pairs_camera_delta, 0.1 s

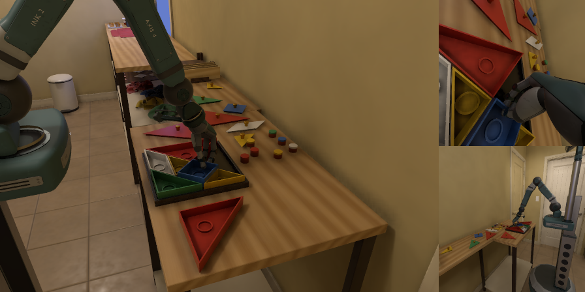R -37 49 945, 8 99 13, 54 -15 83, 0, tips 15 32 125, 23 43 119, 6 45 119. Base. Camera 532, -1 -88 -48

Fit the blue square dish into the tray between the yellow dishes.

position x=-2 y=+7 z=+0 rotation rx=+0.0 ry=+0.4 rz=+0.3 thumb thumb_x=+1 thumb_y=+16 thumb_z=-5 index index_x=-3 index_y=-4 index_z=-3 middle middle_x=-1 middle_y=-3 middle_z=-3 | base forward=+0 left=+0 turn_left=+0.0
